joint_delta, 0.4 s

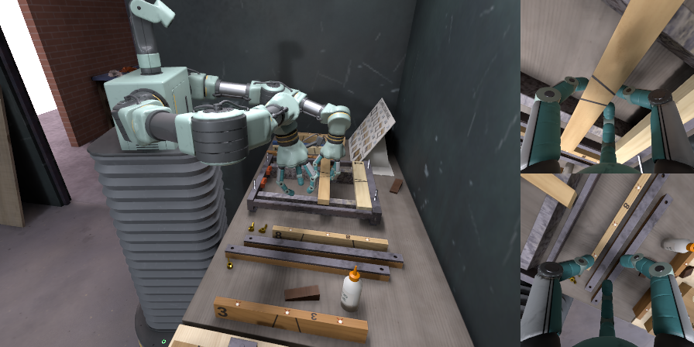R joints 101 48 -102 121 -128 94 -36, 483 -219 218, 25 0 -97, -14 -99 -4, 44, tips 0 -30 146, 26 15 146, -26 15 146. L joints 84 2 -103 38 -110 97 53, 630 70 95, -8 1 -100, 67 74 -4, 36, tips 0 22 143, 34 -18 147, -17 -6 142. Torso joints 432. Base. Camera 391 -948 663, -3 88 -48, 100 2 -3

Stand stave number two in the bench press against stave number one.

Rt500500500i500500500m500500500 L484490501472502491489485t500495498i473516489m512494496 B500500500
